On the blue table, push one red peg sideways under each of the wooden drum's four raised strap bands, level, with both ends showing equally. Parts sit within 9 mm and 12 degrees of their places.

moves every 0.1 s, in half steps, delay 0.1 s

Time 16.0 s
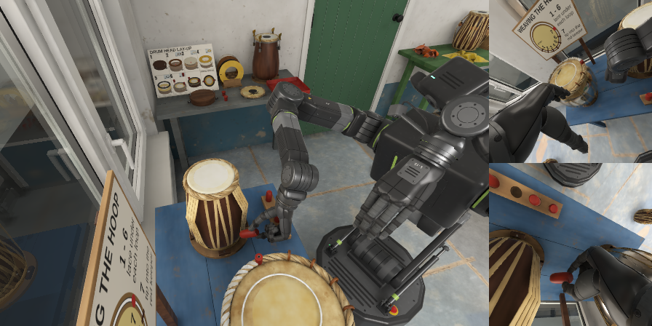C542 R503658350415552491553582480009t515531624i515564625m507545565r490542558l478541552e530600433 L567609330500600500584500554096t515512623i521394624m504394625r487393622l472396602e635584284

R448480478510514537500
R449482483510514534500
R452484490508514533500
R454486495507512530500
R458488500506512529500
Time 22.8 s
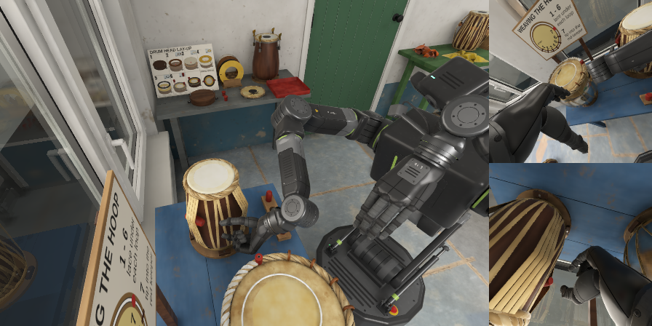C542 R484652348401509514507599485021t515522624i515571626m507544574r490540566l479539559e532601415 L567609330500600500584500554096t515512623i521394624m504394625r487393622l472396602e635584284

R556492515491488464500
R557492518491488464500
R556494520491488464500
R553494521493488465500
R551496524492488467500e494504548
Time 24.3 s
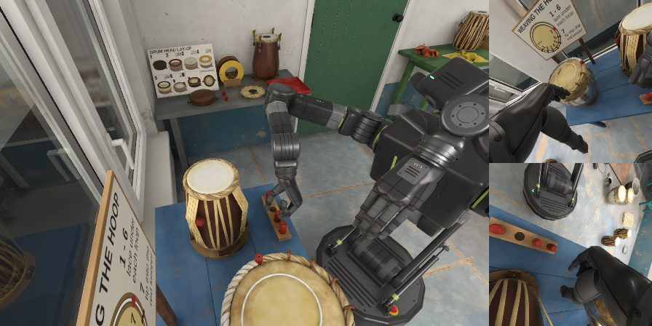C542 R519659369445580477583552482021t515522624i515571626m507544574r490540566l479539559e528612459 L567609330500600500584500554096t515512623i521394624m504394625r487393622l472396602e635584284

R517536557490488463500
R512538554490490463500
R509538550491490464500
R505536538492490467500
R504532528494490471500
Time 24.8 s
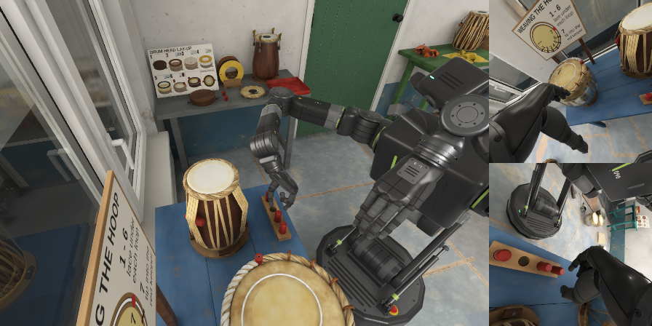C542 R525670384478591464597519488021t515522624i515571626m507544574r490540566l479539559e532623474 L567609330500600500584500554096t515512623i521394624m504394625r487393622l472396602e635584284

R502524515496492476500
R500516507496494484500
R501510503496496491500
hold
R503498499
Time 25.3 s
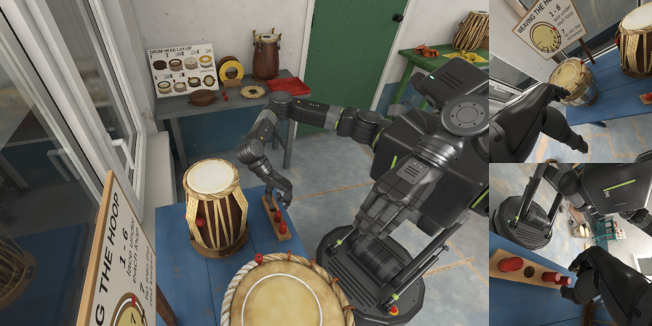C542 R526676388497591459600501494021t515522624i515571626m507544574r490540566l479539559e533628475 L567609330500600500584500554096t515512623i521394624m504394625r487393622l472396602e635584284

hold
hold
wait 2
R504498498
hold
hold
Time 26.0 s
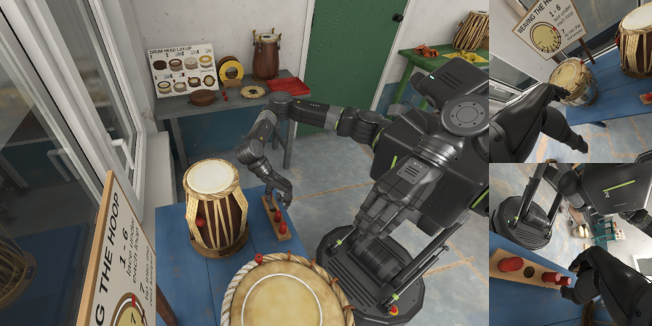C542 R526676388497591459600500495021t515522624i515571626m507544574r490540566l479539559e532628475 L567609330500600500584500554096t515512623i521394624m504394625r487393622l472396602e635584284

hold
R503510499501500498500
R503524499503500499500
R502532501
R502530501
R503528502
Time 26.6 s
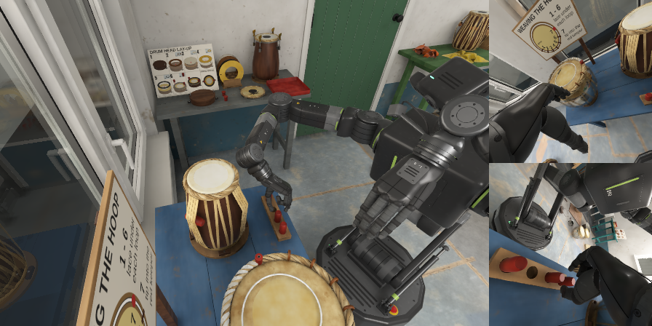C542 R526680388498592460600500495021t515522624i515571626m507544574r490540566l479539559e532629474 L567609330500600500584500554096t515512623i521394624m504394625r487393622l472396602e635584284

R503524499
R503514499
hold
hold
Rt500502500i500497500
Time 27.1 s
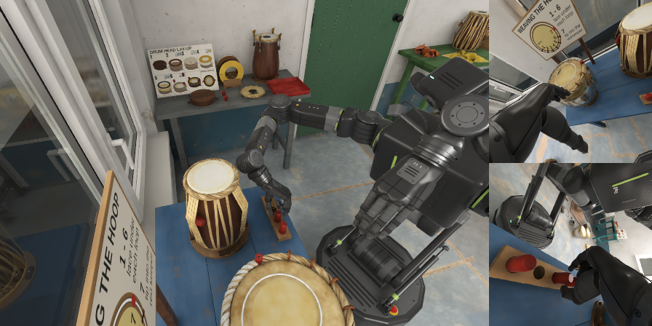C542 R526686388498592460600500495021t515522624i515571626m507544574r490540566l479539559e532631474 L567609330500600500584500554096t515512623i521394624m504394625r487393622l472396602e635584284

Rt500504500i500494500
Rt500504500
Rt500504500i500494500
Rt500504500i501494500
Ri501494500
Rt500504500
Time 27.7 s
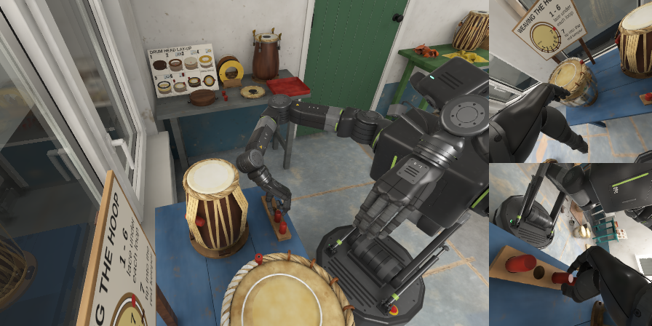C542 R526686388498592460600500495011t515527624i515564626m507544574r490540566l479539559e532631474 L567609330500600500584500554096t515512623i521394624m504394625r487393622l472396602e635584284

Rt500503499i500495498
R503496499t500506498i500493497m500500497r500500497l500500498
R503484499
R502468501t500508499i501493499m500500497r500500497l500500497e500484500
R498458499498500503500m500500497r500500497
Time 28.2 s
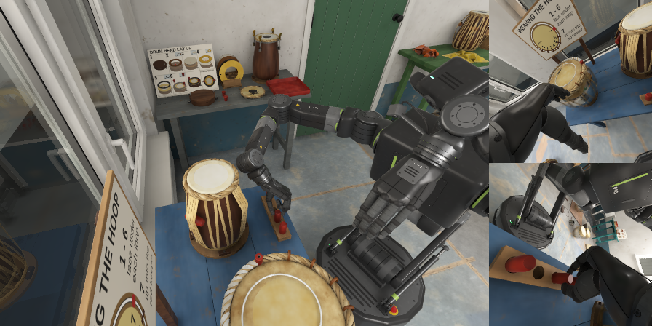C542 R526685388498592460600500495010t515528624i515561625m507544572r490540564l479540558e532631474 L567609330500600500584500554096t515512623i521394624m504394625r487393622l472396602e635584284

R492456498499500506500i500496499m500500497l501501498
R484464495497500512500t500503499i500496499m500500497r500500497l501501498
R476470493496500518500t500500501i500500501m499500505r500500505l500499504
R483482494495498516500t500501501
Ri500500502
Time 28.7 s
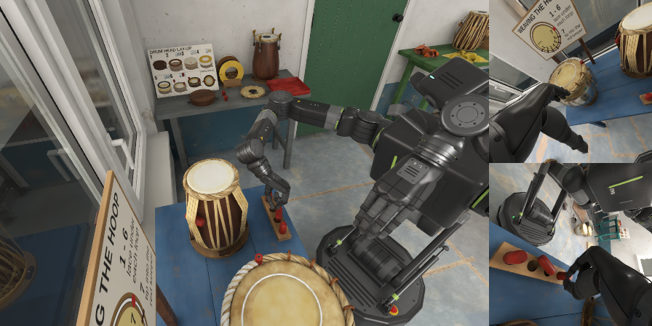C542 R522676387491590458600508494000t515536623i517553624m507544569r490540561l479540556e532627475 L567609330500600500584500554096t515512623i521394624m504394625r487393622l472396602e635584284

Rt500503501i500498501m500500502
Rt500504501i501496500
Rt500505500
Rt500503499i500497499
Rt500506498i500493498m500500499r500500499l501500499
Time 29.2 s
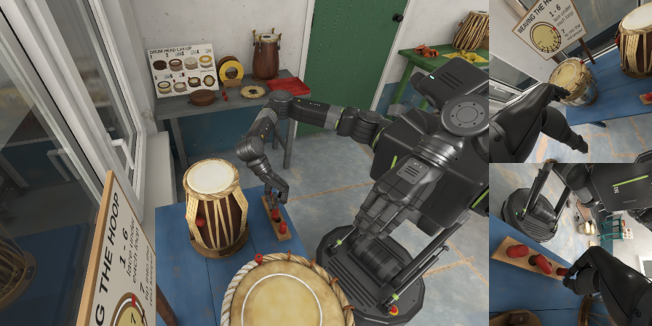C542 R521675387488589457599511495000t515539625i517552626m506544574r490540566l478539560e532626475 L567609330500600500584500554096t515512623i521394624m504394625r487393622l472396602e635584284

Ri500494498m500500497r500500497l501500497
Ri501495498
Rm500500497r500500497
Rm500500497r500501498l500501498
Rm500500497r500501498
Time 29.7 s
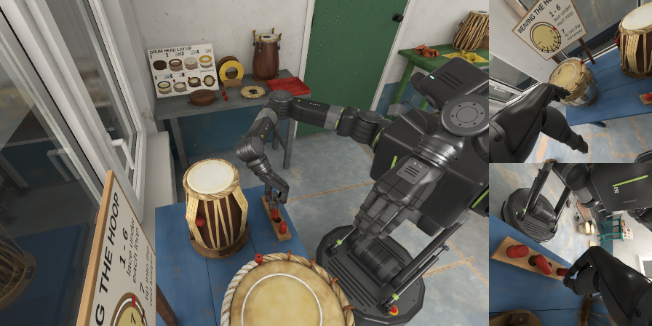C542 R521675387488589457599511495000t515540624i517551625m506544571r490540563l479539557e532626475 L567609330500600500584500554096t515512623i521394624m504394625r487393622l472396602e635584284

Rt501504499
R503500507t500502499i500497500
R508508521499502497500t500495500i499506501m500500502r500500502l500500501
R512516538497504493500t500486500i499516501m500500505r500499503l500500502
R517520550496508488500t500483500i499520500m500500505r500499503
